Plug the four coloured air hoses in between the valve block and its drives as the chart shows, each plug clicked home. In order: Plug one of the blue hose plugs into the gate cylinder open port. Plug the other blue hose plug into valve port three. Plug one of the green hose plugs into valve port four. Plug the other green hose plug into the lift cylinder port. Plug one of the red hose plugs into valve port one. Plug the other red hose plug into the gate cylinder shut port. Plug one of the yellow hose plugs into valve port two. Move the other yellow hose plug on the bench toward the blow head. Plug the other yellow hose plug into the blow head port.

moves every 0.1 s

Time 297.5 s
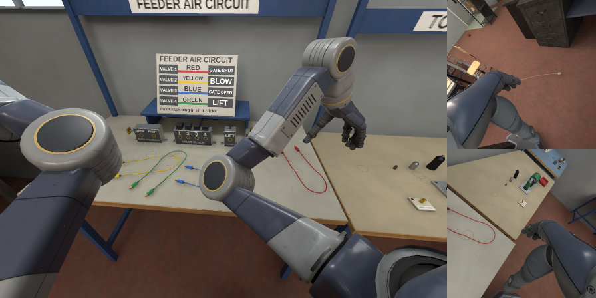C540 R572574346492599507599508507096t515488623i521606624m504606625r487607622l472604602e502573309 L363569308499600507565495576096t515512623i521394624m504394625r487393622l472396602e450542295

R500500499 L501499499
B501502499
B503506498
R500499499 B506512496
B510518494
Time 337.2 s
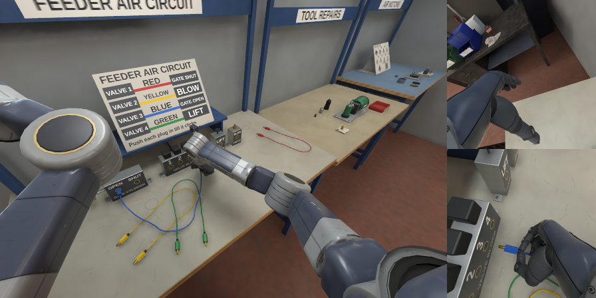C540 R472643387444580522579544542000t517537606i519554608m507545563r490543556l478542551e541596317 L363569308500600507565495576096t515512623i521394624m504394625r487393622l472396602e450542295

R497500503501498500500
R494500504501497500500
R494500505501497500500
R495499505501498500500
R496499505
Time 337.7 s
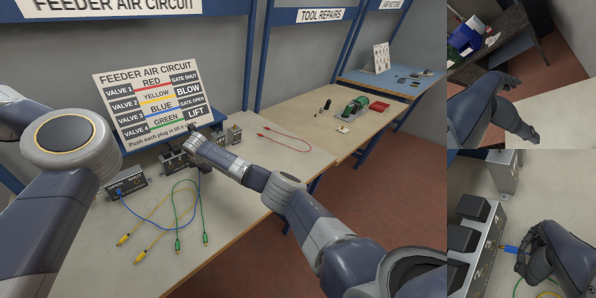C540 R469643389443580520577544546000t517537606i519554608m507545563r490543556l478542551e538595317 L363569308500600507565495576096t515512623i521394624m504394625r487393622l472396602e450542295

R497499504
R497499503
R498499503
R498499502
R498499502
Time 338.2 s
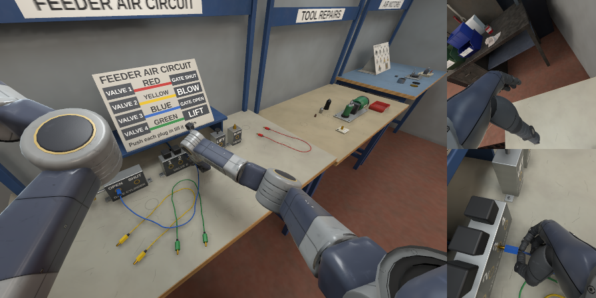C540 R467643392443580520577543546000t517537606i519554608m507545563r490543556l478542551e535593317 L363569308500600507565495576096t515512623i521394624m504394625r487393622l472396602e450542295

R498499502
Rt501506497i500495497
R499499501t502507497i501494497
R499499501t502508496i502493496
Rt502509496i502492496
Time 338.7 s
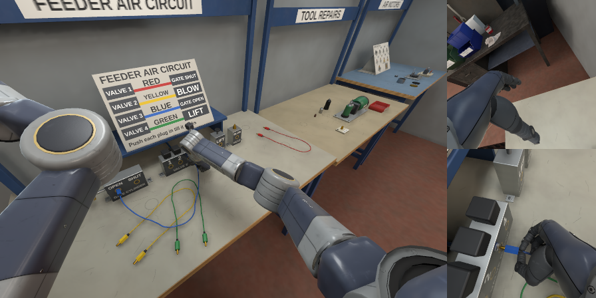C540 R467643393443580520578543546000t517538606i520554608m507545563r490543556l478542551e534593318 L363569308500600507565495576096t515512623i521394624m504394625r487393622l472396602e450542295

Rt502509495i501491495
Rt501510495
Rm500500499
R495494501
R493493502
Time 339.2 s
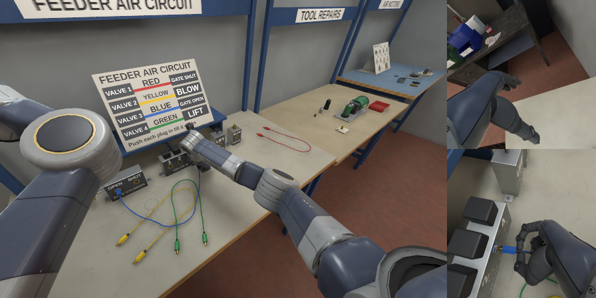C540 R467644393444580520578543545000t518538606i525553608m507545562r490543556l478542551e533592317 L363569308499600507565495576096t515512623i521394624m504394625r487393622l472396602e449542295

R491493504
R489492506
R487492507
R486492509
R484492510
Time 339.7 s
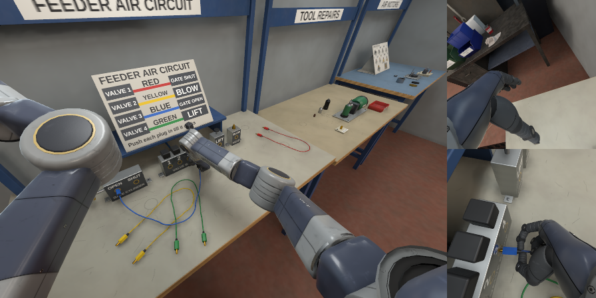C539 R467644395445581520579543543000t515539604i524551605m507545562r490543556l478542551e529591318 L363568309499600507565495576096t515512623i521394624m504394625r487393622l472396602e448542296

R484491510
hold
hold
R487492501t504509497i497495499e502496501
R491494494e510501503
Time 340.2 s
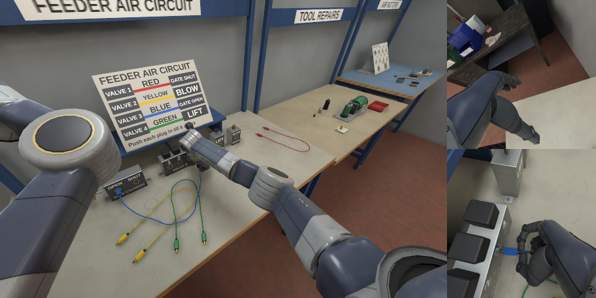C539 R466644395444580521579544544000t515539604i523551605m507545562r490543556l478542551e530591319 L363568309499600507565495576096t515512623i521394624m504394625r487393622l472396602e448542296

R490498495
R492501500
R494498501
hold
hold
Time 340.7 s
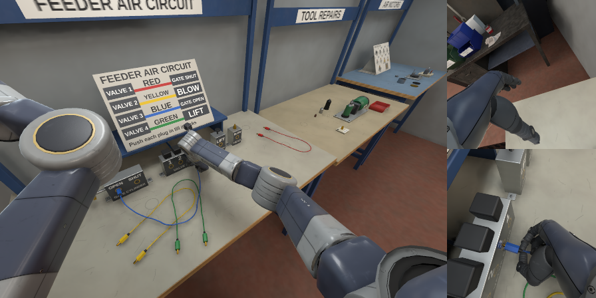C539 R465644393443580521578544545000t514540605i520552606m507545562r490543556l478542551e531591318 L363568308499600507565495576096t515512623i521394624m504394625r487393622l472396602e449542296

hold
R497498502
R499498503
R498498505
R495498506
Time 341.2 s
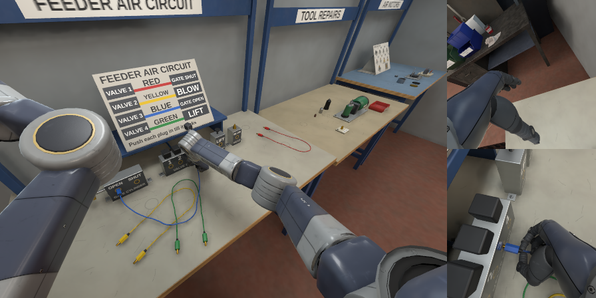C539 R466644394443580521578543545000t514540605i520552606m507545562r490543556l478542551e531591318 L363568308499600507565495576096t515512623i521394624m504394625r487393622l472396602e449542296

R493496506
R491496507
R490496508
R492497507
R492497507
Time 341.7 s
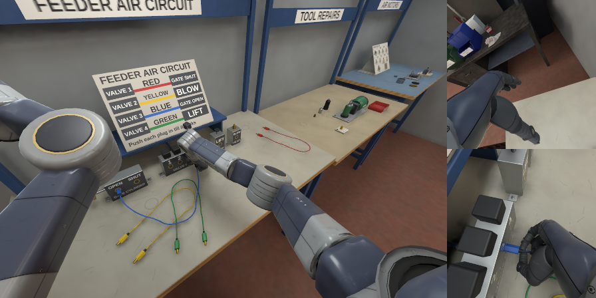C539 R464644396444580520578543545000t514540604i520552606m507545562r490543556l478542551e528590319 L363568309499600507565495576096t515512623i521394624m504394625r487393622l472396602e449542296

hold
hold
R495497503
R498497499
R500498496
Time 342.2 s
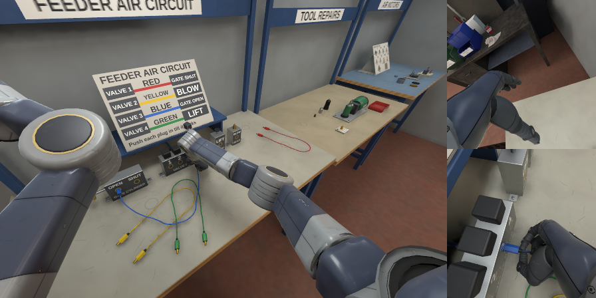C539 R465644395443580521578544545000t514540604i520553606m507545562r490543556l478542551e530590318 L363568309499600507565495576096t515512623i521394624m504394625r487393622l472396602e449542296

R502498493
R502498493i501492496
hold
Rt504508496
Ri501491496
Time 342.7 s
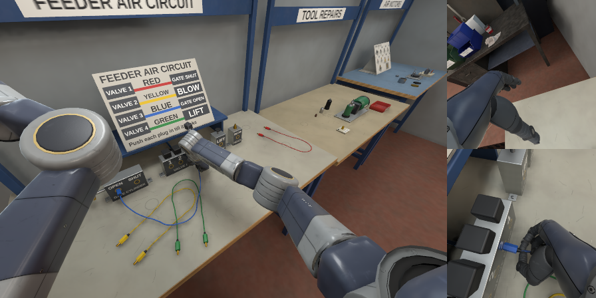C540 R466643393443580521578543546000t515540605i520552607m507545562r490543556l478542551e533592317 L363569308500600507565495576096t515512623i521394624m504394625r487393622l472396602e450541294

Ri501492496
R500500498t503503498i500497497m500500503r500499502l500499501
R499500500t502494501i499508500m500499506r500499503l501499503
R499499499t502488502i498515501m500498508r500498508l501497506
Rt502488502i498514501m500499504r500499505l501498507
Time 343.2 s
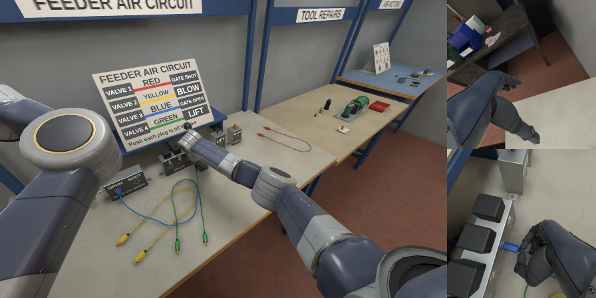C540 R465643393443580520577544546002t517534606i519560607m507543568r490542560l479540554e532591318 L363568308500600507565495576096t515512623i521394624m504394625r487393622l472396602e450541295

Rt501492502m500500506
Rt500497500i499502500r500500502
R503495497
R505489493500499500500m499501502r500500502
R509481488500498500500
